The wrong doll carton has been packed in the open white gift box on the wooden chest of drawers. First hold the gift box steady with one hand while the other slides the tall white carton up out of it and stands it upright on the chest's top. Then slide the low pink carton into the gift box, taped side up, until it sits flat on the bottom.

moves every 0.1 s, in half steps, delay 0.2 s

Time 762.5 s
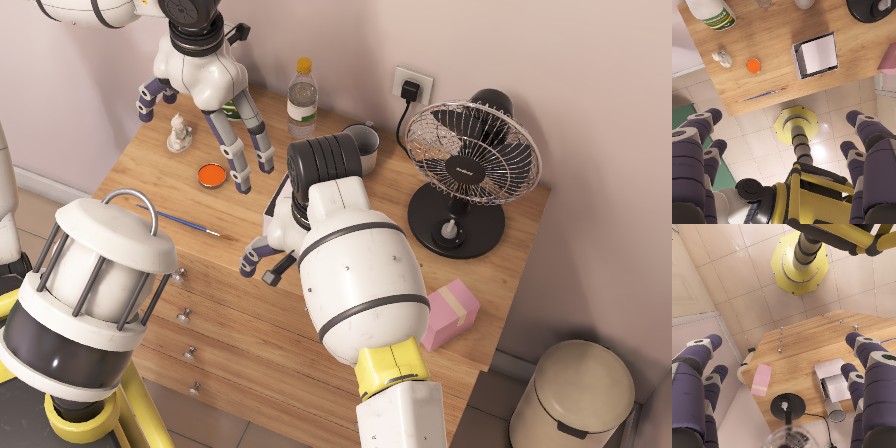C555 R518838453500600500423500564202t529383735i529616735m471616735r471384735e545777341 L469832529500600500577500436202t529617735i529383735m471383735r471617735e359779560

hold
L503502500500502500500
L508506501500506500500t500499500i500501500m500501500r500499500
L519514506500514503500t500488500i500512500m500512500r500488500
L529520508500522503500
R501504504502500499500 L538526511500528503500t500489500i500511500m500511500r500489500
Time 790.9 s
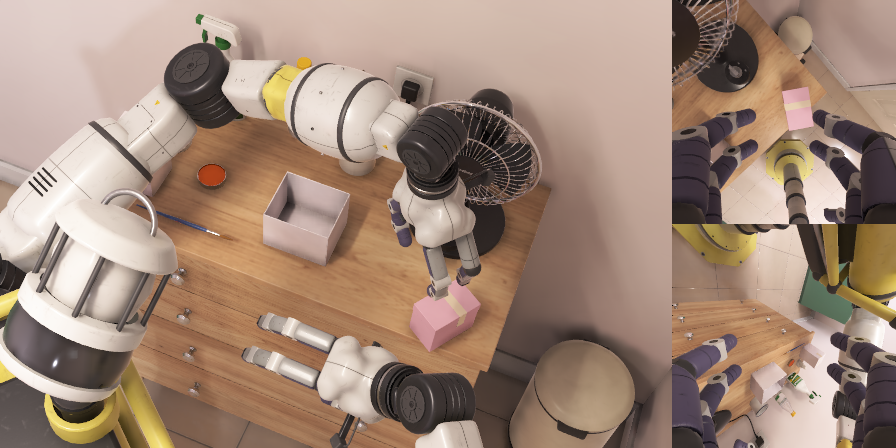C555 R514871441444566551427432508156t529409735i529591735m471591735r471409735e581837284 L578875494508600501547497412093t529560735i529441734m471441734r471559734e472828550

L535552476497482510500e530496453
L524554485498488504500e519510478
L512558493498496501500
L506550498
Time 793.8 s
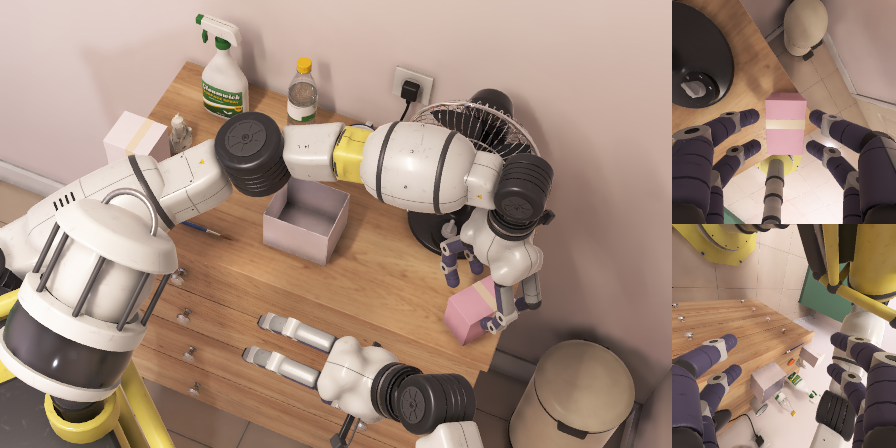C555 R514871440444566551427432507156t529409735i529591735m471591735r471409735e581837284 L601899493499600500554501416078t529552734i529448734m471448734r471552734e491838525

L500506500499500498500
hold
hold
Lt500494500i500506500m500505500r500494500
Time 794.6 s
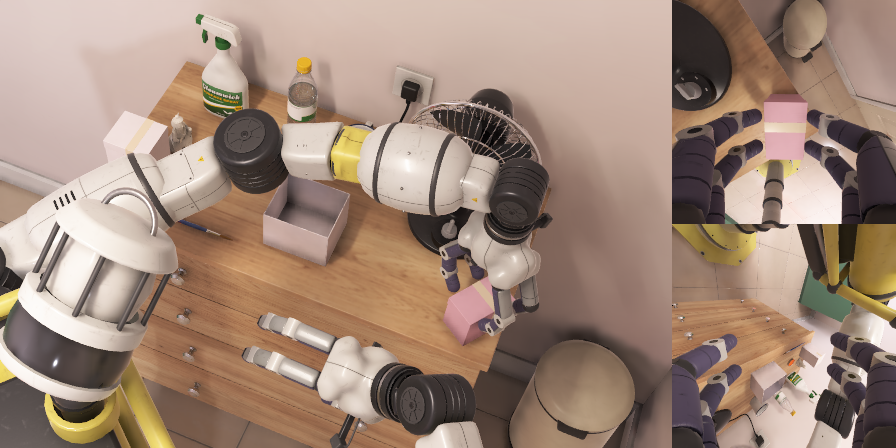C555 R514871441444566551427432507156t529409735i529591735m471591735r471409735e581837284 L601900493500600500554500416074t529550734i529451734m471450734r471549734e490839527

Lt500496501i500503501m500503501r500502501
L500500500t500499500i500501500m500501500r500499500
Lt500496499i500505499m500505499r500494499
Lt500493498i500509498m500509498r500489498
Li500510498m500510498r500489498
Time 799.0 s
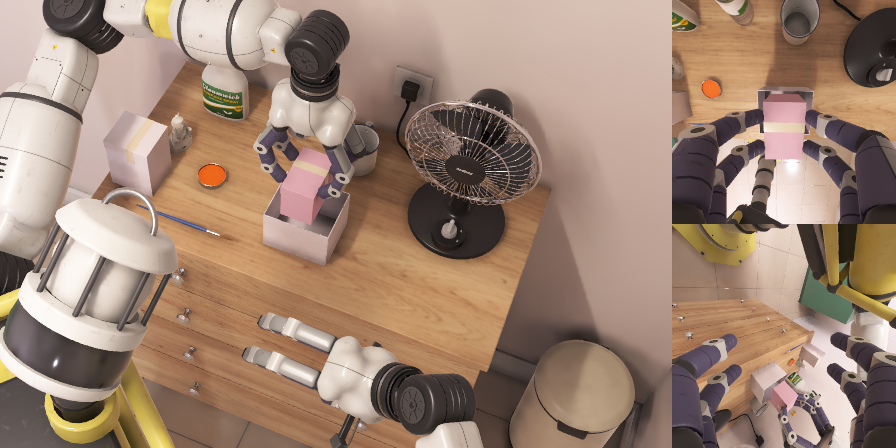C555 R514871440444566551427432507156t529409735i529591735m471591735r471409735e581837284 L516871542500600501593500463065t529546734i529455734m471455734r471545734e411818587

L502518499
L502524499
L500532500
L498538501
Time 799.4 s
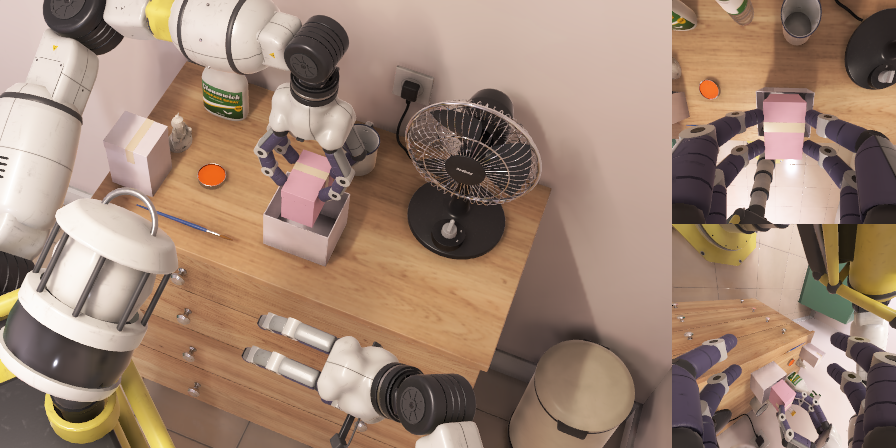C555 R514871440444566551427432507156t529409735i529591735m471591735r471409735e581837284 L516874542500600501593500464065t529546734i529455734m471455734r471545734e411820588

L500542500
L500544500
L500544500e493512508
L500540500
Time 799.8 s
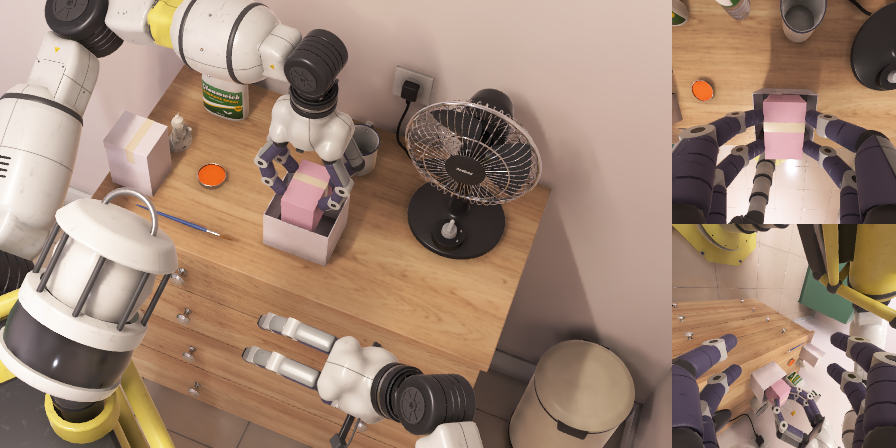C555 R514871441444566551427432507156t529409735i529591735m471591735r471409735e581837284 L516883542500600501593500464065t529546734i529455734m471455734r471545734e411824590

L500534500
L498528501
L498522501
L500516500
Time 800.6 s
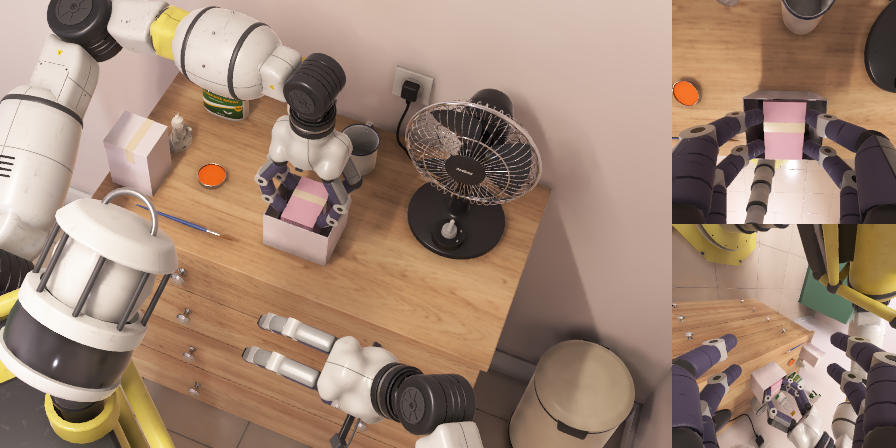C555 R514871441444566551427432507156t529409735i529591735m471591735r471409735e581837284 L516896542500600501593501463065t529546734i529455734m471455734r471545734e410828592

hold
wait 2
L500500500t500495499i500507499m500507499r500494499
Lt500498500i500502500m500502500r500498500
Lt500501500i500499500m500499500r500501500
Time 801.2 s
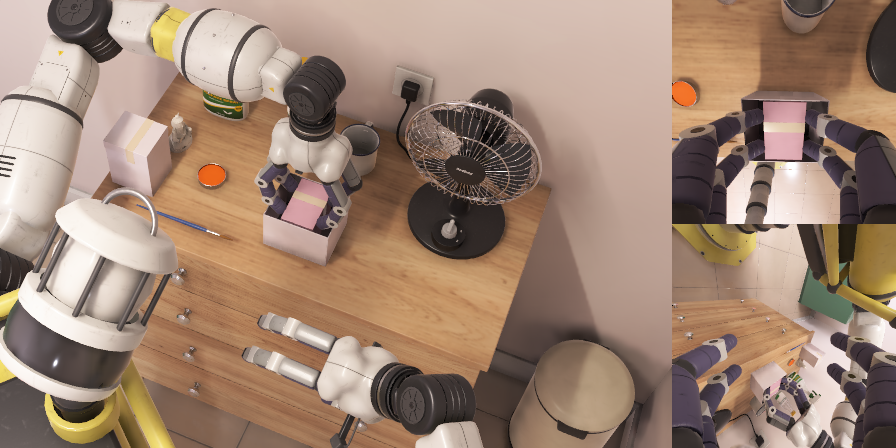C555 R514871441444566551427432507156t529409735i529591735m471591735r471409735e581837284 L516896542500600501593500464065t529546734i529455734m471455734r471545734e410828592

Lt500503500i500497500m500497500r500503500
hold
hold
Li500499500r500501500
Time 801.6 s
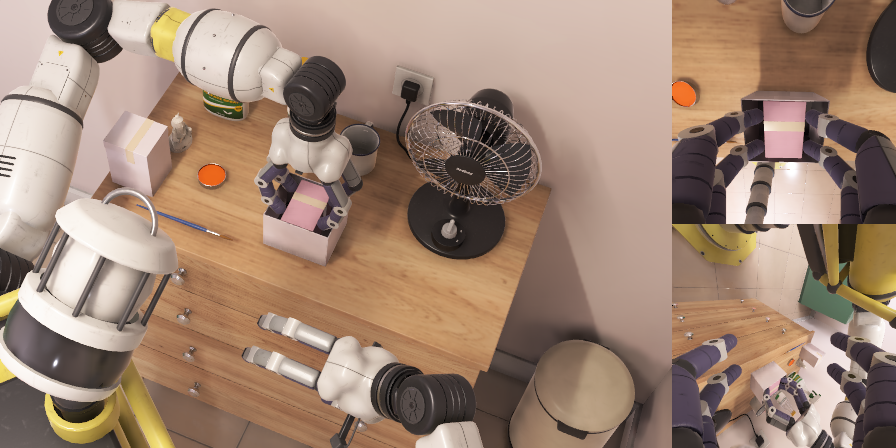C555 R514871441444566551427432507156t529409735i529591735m471591735r471409735e581837284 L516896542500600501593500464070t529548734i529453734m471452734r471548735e410828592

L500496500i500499500m500499500r500501500
L500492500
L500482500i500499500
L500472500t500506500i500494500m500494500r500506500
L498454497t500509500i500491500m500491500r500509500
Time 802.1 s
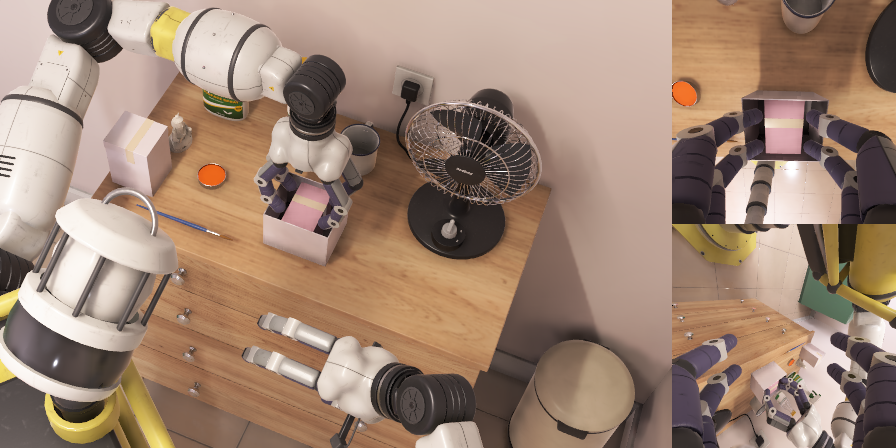C555 R514871441444566551427432507156t529409735i529591735m471591735r471409735e581837284 L516895542500600501593500463072t529549734i529452734m471451734r471549735e410828592

L496440491t500505500i500494500m500494500r500505500e499470488
L493426480t500513500i500486500m500486500r500514500e500462483
L490418473t500512500i500488500m500488500r500512500e503460480
L486422468i500489500e504462479
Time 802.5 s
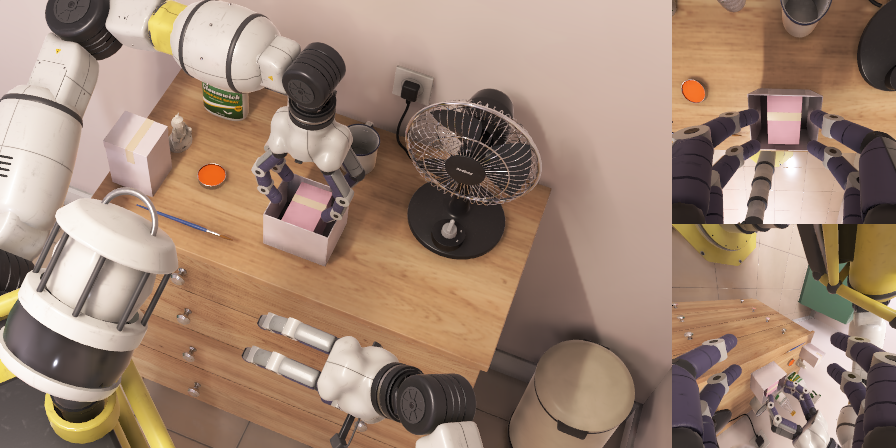C555 R514871441444566551427432507156t529409735i529591735m471591735r471409735e581837284 L515885541500600500593500464086t529556734i529444734m471444734r471556735e410822589

L486436468
L491456474
L494470485
L498488494
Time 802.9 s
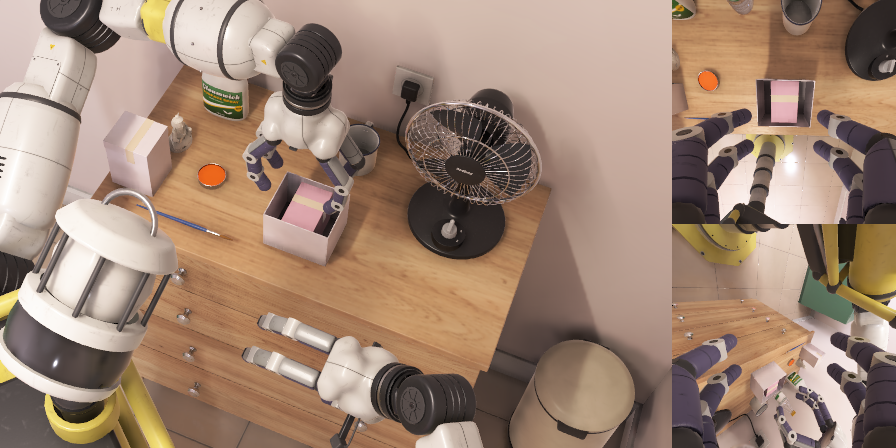C555 R514871440444566551427432507156t529409735i529591735m471591735r471409735e581837284 L512868534501600501593500464109t529568734i529432734m471433734r471567735e411815586

hold
L500502500
hold
hold
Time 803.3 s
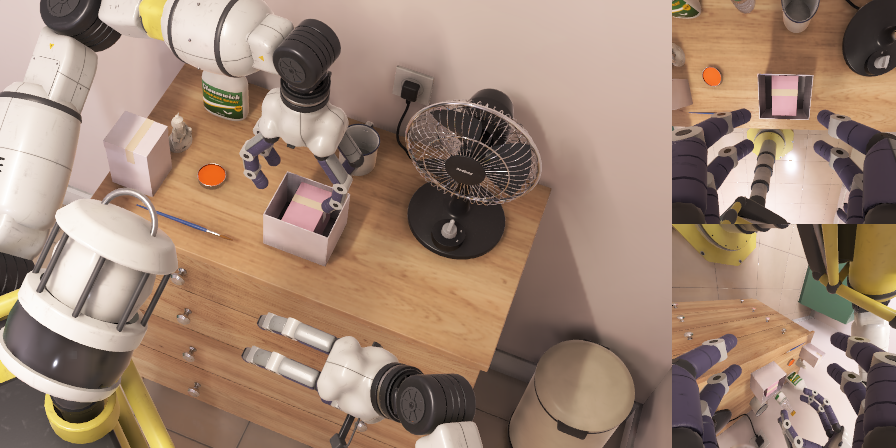C555 R514871441444566551427432507156t529409735i529591735m471591735r471409735e581837284 L512866533500600501593500464110t529568734i529432734m471433734r471567735e411815585

hold
hold
hold
hold
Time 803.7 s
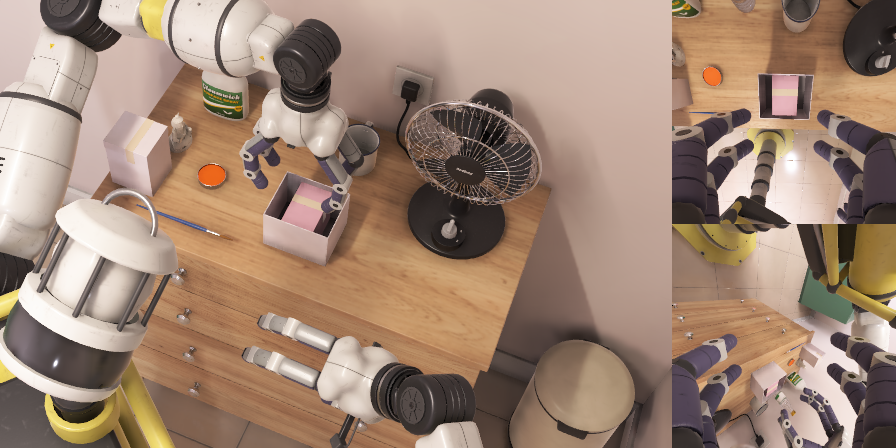C555 R514871441444566551427432507156t529409735i529591735m471591735r471409735e581837284 L512866533500600501593500464110t529568734i529432734m471433734r471567735e411815585

hold
hold
hold
hold
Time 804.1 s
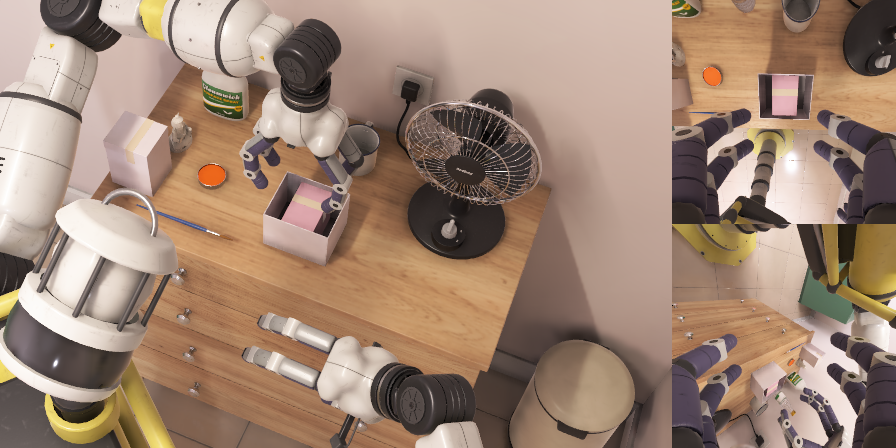C555 R514871441444566551427432507156t529409735i529591735m471591735r471409735e581837284 L512866533500600501593500464110t529568734i529432734m471433734r471567735e411815585

done
